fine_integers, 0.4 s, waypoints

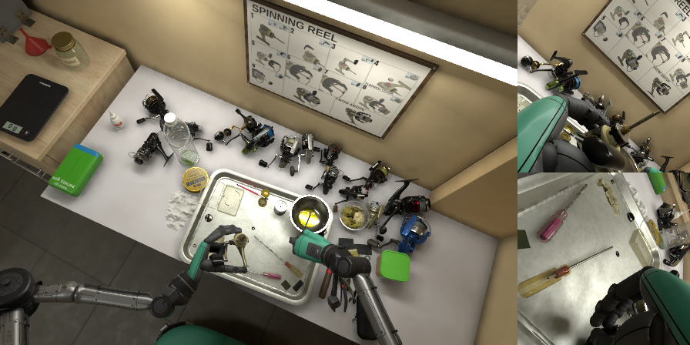R 596 -156 37, 35 2 -94, -7 100 -1, 3, tips 16 41 121, 23 55 123, 6 62 124, -10 43 55, -22 42 51. L 501 12 174, 50 -85 -16, -87 -50 -2, 84, tips 15 6 125, 24 -91 126, 6 -97 126, -10 -43 56, -22 -42 51. Base. Camera 399 -78 1039, 34 12 -93, 35 -94 0
59640,-15588,3720,-1041,27860,99,256,1606,4079,12131,2287,5513,12326,622,6157,12439,-1008,4347,5548,-2207,4223,5053,50139,1161,17446,17228,-10122,14883,8449,1491,553,12491,2357,-9093,12602,574,-9699,12616,-1021,-4269,5588,-2205,-4203,5071,0,0,0

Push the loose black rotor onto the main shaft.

59648,-15610,3700,-1034,27864,99,113,1606,4091,12231,2284,5405,12434,630,5887,12346,-1039,4290,5555,-2136,4140,5129,50134,1152,17477,17241,-10122,14868,6932,1617,-2739,12696,2316,-7456,12605,627,-8095,12568,-1056,-4216,5570,-2167,-4203,5061,3,-3,0
